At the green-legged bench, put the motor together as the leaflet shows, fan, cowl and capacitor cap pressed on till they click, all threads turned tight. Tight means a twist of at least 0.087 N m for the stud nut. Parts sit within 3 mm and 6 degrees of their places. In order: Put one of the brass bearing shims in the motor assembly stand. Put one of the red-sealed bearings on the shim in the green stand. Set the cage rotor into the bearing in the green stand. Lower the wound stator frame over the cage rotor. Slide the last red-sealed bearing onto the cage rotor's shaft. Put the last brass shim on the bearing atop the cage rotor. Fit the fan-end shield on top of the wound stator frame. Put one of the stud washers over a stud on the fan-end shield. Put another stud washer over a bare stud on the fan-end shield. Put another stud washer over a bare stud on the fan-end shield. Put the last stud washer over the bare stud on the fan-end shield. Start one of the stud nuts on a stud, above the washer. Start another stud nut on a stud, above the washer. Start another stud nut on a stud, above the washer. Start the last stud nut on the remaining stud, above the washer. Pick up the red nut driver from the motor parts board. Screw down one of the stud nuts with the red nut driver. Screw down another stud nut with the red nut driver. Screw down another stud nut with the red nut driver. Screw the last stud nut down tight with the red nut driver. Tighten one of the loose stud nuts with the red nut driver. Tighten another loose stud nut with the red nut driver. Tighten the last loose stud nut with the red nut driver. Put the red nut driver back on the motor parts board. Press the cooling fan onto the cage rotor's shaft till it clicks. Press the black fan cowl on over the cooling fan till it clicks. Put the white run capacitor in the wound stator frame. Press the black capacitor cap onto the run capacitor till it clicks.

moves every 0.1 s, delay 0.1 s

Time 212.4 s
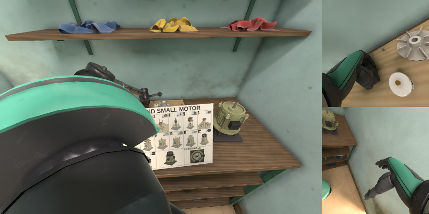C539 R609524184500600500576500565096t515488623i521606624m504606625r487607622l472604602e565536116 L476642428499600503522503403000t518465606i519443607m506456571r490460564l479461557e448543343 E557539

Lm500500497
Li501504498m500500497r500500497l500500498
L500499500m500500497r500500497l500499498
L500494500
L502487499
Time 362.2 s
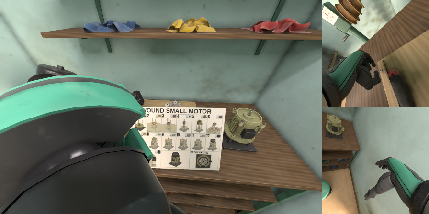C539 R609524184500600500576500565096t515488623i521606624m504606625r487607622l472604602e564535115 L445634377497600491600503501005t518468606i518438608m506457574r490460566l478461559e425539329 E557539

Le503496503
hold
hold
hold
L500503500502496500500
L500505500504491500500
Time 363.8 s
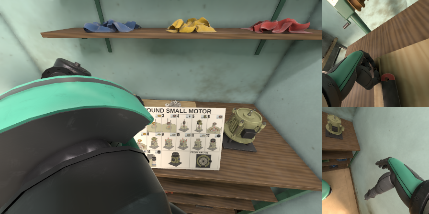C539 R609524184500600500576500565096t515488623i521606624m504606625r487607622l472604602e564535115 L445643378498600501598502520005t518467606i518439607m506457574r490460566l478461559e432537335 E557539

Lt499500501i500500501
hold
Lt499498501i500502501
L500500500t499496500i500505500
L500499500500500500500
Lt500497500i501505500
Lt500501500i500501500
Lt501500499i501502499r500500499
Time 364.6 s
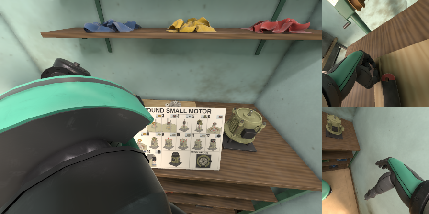C539 R609524184500600500576500565096t515488623i521606624m504606625r487607622l472604602e564535115 L445642378498600501598502520000t517464607i518442608m506457574r490460566l478461559e432537335 E557539

Lt501499498i501503498m500500497r500500497l501500498
hold
Lt500497498i500504498m500500497r500500497l501500497
L500499500m500500497r500500497
L500494500t500496499m500500497l500500498
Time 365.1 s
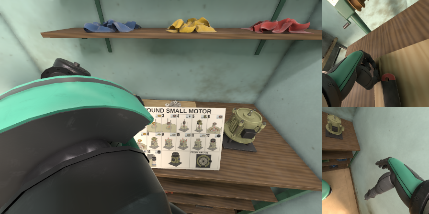C539 R609524184500600500576500565096t515488623i521606624m504606625r487607622l472604602e564535115 L445642378498600501598502520000t518465605i519444607m506457571r490460563l479460557e432537335 E557539

L501487500m500500497r500500497l500500498
L504477501500502500500i501504498m500500497l500500498
L509470503500504500500t500495498m500500497r500500497l500499498
L520469505500509500500m500500497l500499498
L533471508501514500500
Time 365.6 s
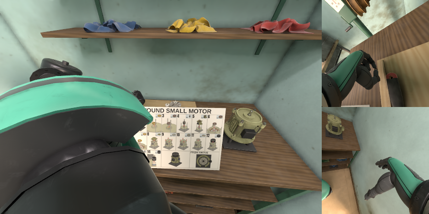C539 R609524184500600500576500565096t515488623i521606624m504606625r487607622l472604602e564535115 L447634378498600501598502518000t518465606i519444608m506456566r491460559l479460554e428536331 E557539

L541473510501518501500m500499498r499499498l500499498
L544474510500519501500
L544476509500520500500
L544477508500520500500m500499499r500498499l500499499
L543478507501519500500
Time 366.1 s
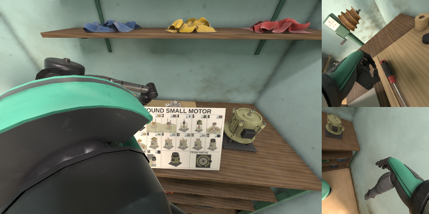C539 R609524184500600500576500565096t515488623i521606624m504606625r487607622l472604602e564535115 L468619383499600502599502485000t517465606i519444608m506455564r490459556l478459551e431535334 E557539

L543479506501519500500
L543481505500519499500
L543483505500519499500
L543486504500519500500
L543489503500519500500
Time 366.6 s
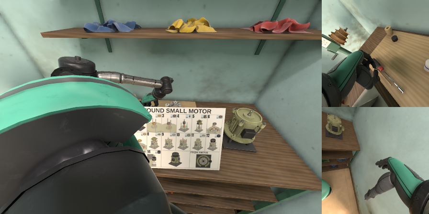C539 R609524184500600500576500565096t515488623i521606624m504606625r487607622l472604602e564535115 L490609386500600503588502453000t517465606i519444608m506455563r490457556l478458551e438536339 E557539

L543491503501520499500
L542492502501520499500
L542492501500519499500
L542493500500519500500
L542493500500519499500e521497509
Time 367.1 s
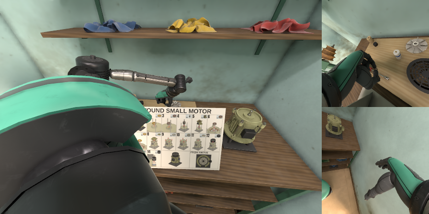C539 R609524184500600500576500565096t515488623i521606624m504606625r487607622l472604602e564535115 L512605387501600503567501426000t517465606i519444608m506455563r490457556l478458551e448536344 E557539

L543493499501519499500
L542492498501519499500
L541494497500519500500
L541494497500519499500
L542494496500519499500
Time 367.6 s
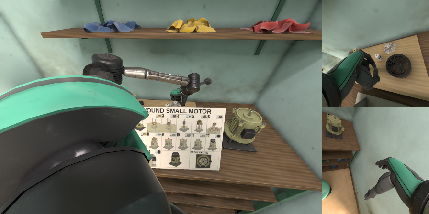C539 R609524184500600500576500565096t515488623i521606624m504606625r487607622l472604602e564535115 L534602386502600503539502408000t517465606i519444608m506455563r490457556l478458551e459536347 E557539

L542494495500520499500
L542494494500520499500
L541494494500519499500e522495503
L542494493500519499500e523494502
L542494493500519499500e521498501
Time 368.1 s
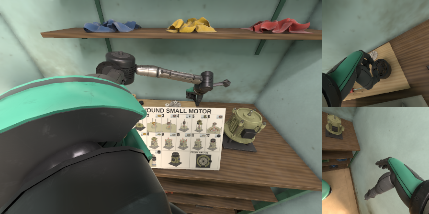C539 R609524184500600500576500565096t515488623i521606624m504606625r487607622l472604602e564535115 L553599384503600501509501400000t517465606i519444608m506455563r490457556l478458551e470535349 E557539

L541494492500519499500e520501500
Re500500500 L541494491500519499500e522499500
L541494490500519499500
L541496489500519499500
L541493488500519499500
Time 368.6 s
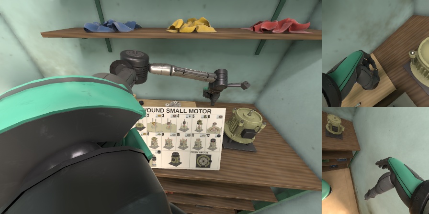C539 R609524184500600500576500565096t515488623i521606624m504606625r487607622l472604602e564535115 L577596379504600500472501404000t517465606i519444608m506455563r490457556l478458551e482534349 E557539

L540494488500519499500
L538495488500518499500
L533496490500516499500
L528496491500513499500
L521497493500510499500e513496496
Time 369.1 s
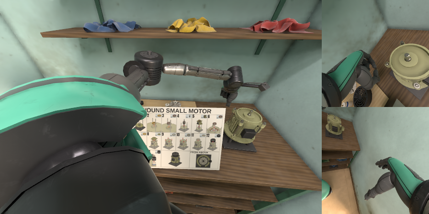C539 R609524184500600500576500565096t515488623i521606624m504606625r487607622l472604602e564535115 L596593373505600498444501417000t517465606i519444608m506455563r490457556l478458551e494534347 E557539

L516498494500507499500e511497497
L510498496500505500500
L505501498500503500500t501495498
L503497499
L501499500
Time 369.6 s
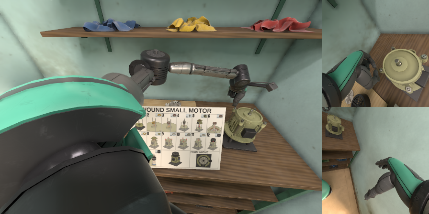C539 R609523184500600500576500565096t515488623i521606624m504606625r487607622l472604602e565535116 L602591371505600498436501423000t517464606i519444608m506455563r490457556l478458551e499533346 E557539

hold
hold
L499500500496500497500
L499500501491500494500
L499501502489500492500
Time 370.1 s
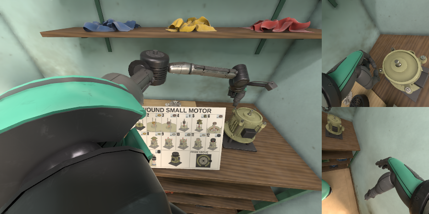C539 R609524184500600500576500565096t515488623i521606624m504606625r487607622l472604602e565535116 L602591371508600494436501423000t518464606i519444608m506455563r490457556l478458551e498533346 E557539

L499500502489500492500
L499500501493500495500
hold
hold
hold
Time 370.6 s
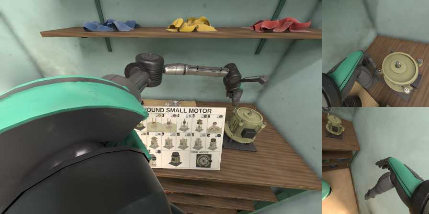C539 R609524184500600500576500565096t515488623i521606624m504606625r487607622l472604602e565535115 L602592371516597482435497424000t518464606i519444608m506455563r490457556l478458551e494536347 E557539

L501503499
L502507498
L503508497
L502506498
L501503499
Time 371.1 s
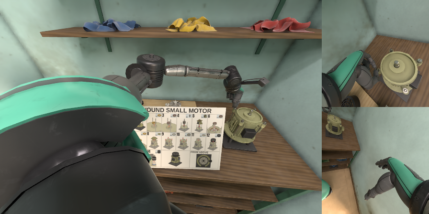C539 R609524184500600500576500565096t515488623i521606624m504606625r487607622l472604602e565535115 L603594370516597482436497424000t518464606i519444608m506455563r490457556l478458551e495536347 E557539

L501503500
L500502501
L500502501
L500501501
L500502501
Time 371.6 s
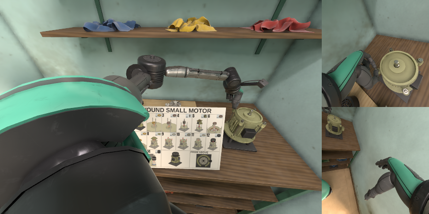C539 R609524184500600500576500565096t515488623i521606624m504606625r487607622l472604602e565535116 L603595370516597482436497424000t518464606i519444608m506455563r490457556l478458551e496537347 E557539

L500502501
hold
L500501501
L500501501
L500502501
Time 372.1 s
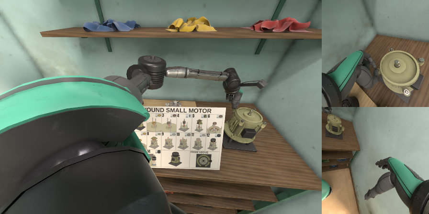C539 R609524184500600500576500565096t515488623i521606624m504606625r487607622l472604602e565535116 L604596371516597483436497424000t518464606i519444608m506455563r490457556l478458551e496538346 E557539

L500502500
L500502500t502495497i500504499
L500502499
hold
L500502499
hold
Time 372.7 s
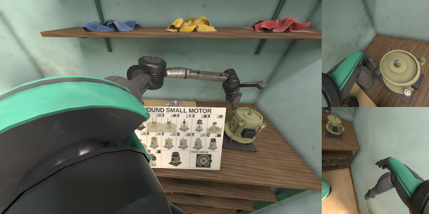C539 R609524184500600500576500565096t515488623i521606624m504606625r487607622l472604602e565535116 L604597371516597483436497424000t518464606i519444608m506455563r490457556l478458551e496538346 E557539

L501502499500501500500
L501503499500508500500
L501502499499515500500
L502502500499519501500
L502502500500520500500
L502502499500520500500e506503498
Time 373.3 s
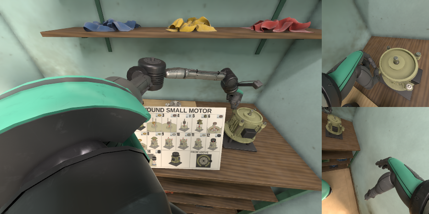C539 R609524184500600500576500565096t515488623i521606624m504606625r487607622l472604602e565535116 L604597371513597480424496435000t519465606i519444608m506455563r490457556l478458551e496539346 E557539

L502502499500519500500
L502501499500513500500
hold
hold
hold
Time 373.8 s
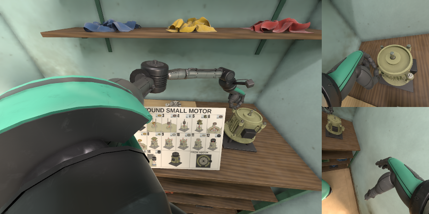C539 R609524184500600500576500565096t515488623i521606624m504606625r487607622l472604602e565535115 L604598371508597477410497456000t519465606i519444608m506455563r490457556l478458551e499541345 E557539

L500500500
Lt500495498
hold
hold
L500500500
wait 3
Lt499496498i500503498
Lt500499500i500501500
Lt500501500i500499500
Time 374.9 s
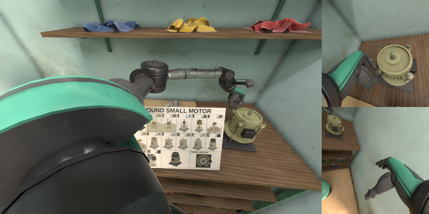C539 R609524184500600500576500565096t515488623i521606624m504606625r487607622l472604602e564535115 L604598371508597477410497456000t519465606i519444608m506455563r490457556l478458551e498541346 E557539

Lt500502500i500498500
Lt500503500i500497500
Lt500503500i499496500m500500501
Li499496500m500501505r500503503l500500503
Lt499500500m500500506r500502506l501502505
Lm500500506r500501505l501503506
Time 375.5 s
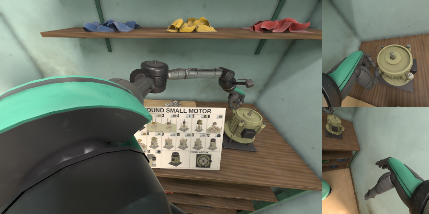C539 R609524184500600500576500565096t515488623i521606624m504606625r487607622l472604602e564535115 L604598371508597477410497456006t519468606i518439608m506455566r490459557l478458552e498541346 E557539

Lm500500506r500500503l500501503
L500499500m500501504r500500502l500500502
L500496499m500501504r500500502l500500502
L501493499m500500502r500500502
L501490499m500500502r500500502
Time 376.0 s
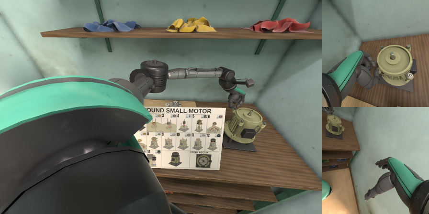C539 R609524184500600500576500565096t515488623i521606624m504606625r487607622l472604602e564535115 L604597371508597477410497456005t518467606i518438608m506456573r490459563l478460558e498541346 E557539

L500489500r500500502l500500501
L500490500r500500502
L500492500
L500495500l501501501
hold
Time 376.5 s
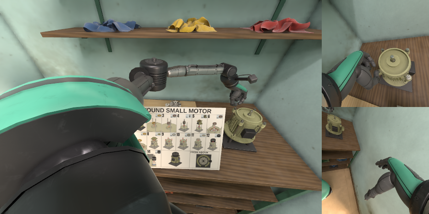C539 R609524184500600500576500565096t515488623i521606624m504606625r487607622l472604602e564535115 L604593371508597477410497456005t518467606i518438608m506456574r490460565l478460559e498539346 E557539

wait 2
Lt500501502i500499502
Lt500508509i498489511
Lt501522517i497472517
Lt499535516i497462513
Lt499534509i500468504
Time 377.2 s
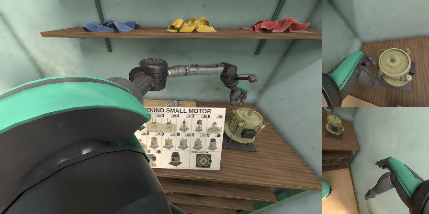C539 R609524184500600500576500565096t515488623i521606624m504606625r487607622l472604602e564535115 L604592371508597477410497456028t518481619i515419624m506456574r490460566l479461560e498539346 E557539

Lt498525501i501483498
Lt498512498
hold
Lt499499500i500501500
L495500502500499500500t499493501i500506501
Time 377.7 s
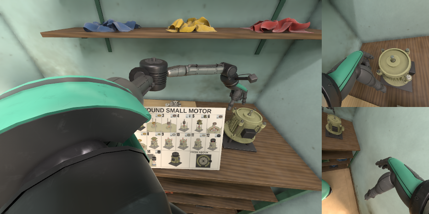C539 R609524184500600500576500565096t515488623i521606624m504606625r487607622l472604602e564535115 L604592371508597477410497456071t516512623i515395624m506456574r490460566l479461560e498539346 E557539

L488501505500498500500t500489501i500511501
L478503510500496500500t500486500i500511500
L470504513500494500500t500488500
L461505516500492500500t499488500i499508499
L454506518500491500500t499493500i499511500
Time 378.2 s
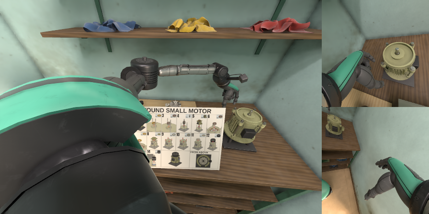C539 R609524184500600500576500565096t515488623i521606624m504606625r487607622l472604602e564535115 L594594375509597478413497450047t515495624i515410625m506456574r490460566l479461560e490539348 E557539

L449507519501490500500t500494500i500506500
L448507518501489500500t500496500i500505500e454496500
L447507517500489500500t500499500e454493497
L446507516500489500500t500496500i500506500m500500499r500500499l500500499
L445508515500489501500t500499500i500502500m499500500r500500501l500499500
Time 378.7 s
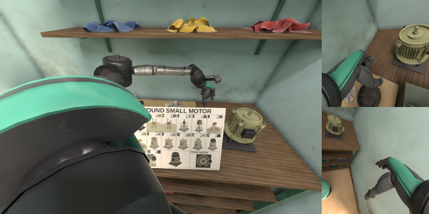C539 R609524184500600500576500565096t515488623i521606624m504606625r487607622l472604602e564535115 L568597384514597482424498435035t515488624i515419625m506456574r490460566l479461560e467537349 E557539

L446508513500490501500t500498500i500503500m500500499r499500500
L446508512500490500500i500499500m500500501r500500501l500500501
L445508510500489500500
L445507509500489500500
L445507507500489500500
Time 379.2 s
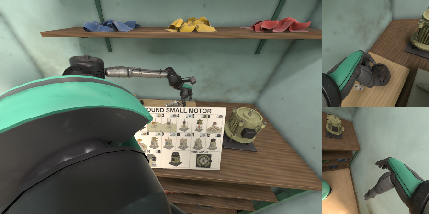C539 R609524184500600500576500565096t515488623i521606624m504606625r487607622l472604602e565535115 L540601390517597485438499422032t515486624i515421625m506456575r490460566l479461560e445536342 E557539

L444507506500489501500
L444508505500489501500
L445508503500489500500
L444508502500489500500
L444508500500489500500e474494473
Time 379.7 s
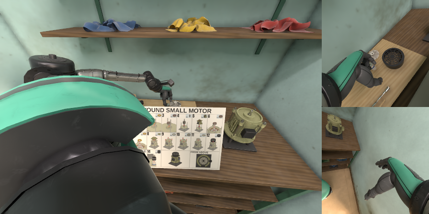C539 R609524184500600500576500565096t515488623i521606624m504606625r487607622l472604602e565535116 L512605393520598490454500411032t515486624i515421625m506456575r490460566l479461560e427532331 E557539

L444508499500489501500e475495471
L445508497500489501500e477494470
L445509496500489501500e480493471
L447512495500489500500e483494473
L451516494500490500500e486496476
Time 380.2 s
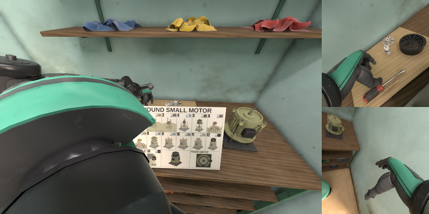C539 R609523184500600500576500565096t515488623i521606624m504606625r487607622l472604602e565535116 L483609392520598494473500404032t515486624i515421625m506456575r490460566l479461560e415529316 E557539

L457522494500492500500
L464524495500493500500
L471523495500494501500
L477520496500495501500
L483516497500496500500
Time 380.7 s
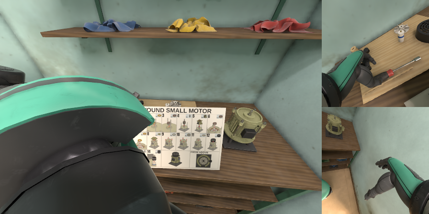C539 R609524184500600500576500565096t515488623i521606624m504606625r487607622l472604602e565535115 L464621389521598497486500401032t515486624i515421625m506456575r490460566l479461560e410529307 E557539

L487512497
L491508498500499500500
L494505499500499501500
L496503500
hold
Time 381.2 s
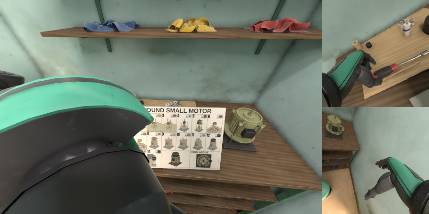C539 R609524184500600500576500565096t515488623i521606624m504606625r487607622l472604602e565535116 L459626388521598497489500401032t515486624i515421625m506456575r490460566l479461560e409530306 E557539

hold
hold
L500505499501499499500
L500512499
L499516499
L499516500
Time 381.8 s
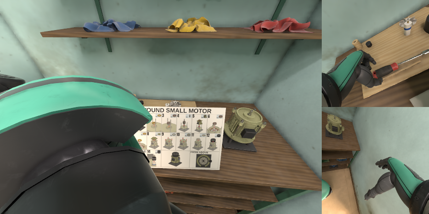C539 R609524184500600500576500565096t515488623i521606624m504606625r487607622l472604602e565535116 L458628388521598498490501400032t515486624i515421625m506456575r490460566l479461560e409533305 E557539

L500514500
L500510500
L500506500
L499504500
L500502500
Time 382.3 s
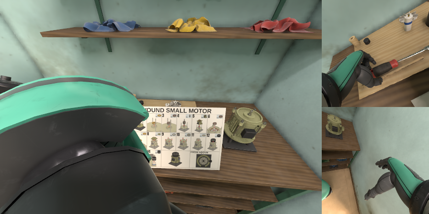C539 R609524184500600500576500565096t515488623i521606624m504606625r487607622l472604602e565535115 L458634388521598498490500400032t515486624i515421625m506456575r490460566l479461560e409537306 E557539

hold
hold
hold
Lt500495500i500505500
hold
Lt500495500i500505500
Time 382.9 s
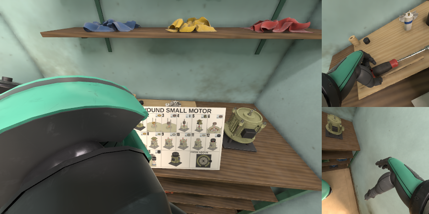C539 R609524184500600500576500565096t515488623i521606624m504606625r487607622l472604602e565535116 L458635388521598498490501400029t515484624i515423625m506456575r490460566l479461560e410538307 E557539

Lt500496500i500505500
Lt500496500i500505500
Lt500496500i500505500
Lt500496500i500505500
Lt500496500i500505500
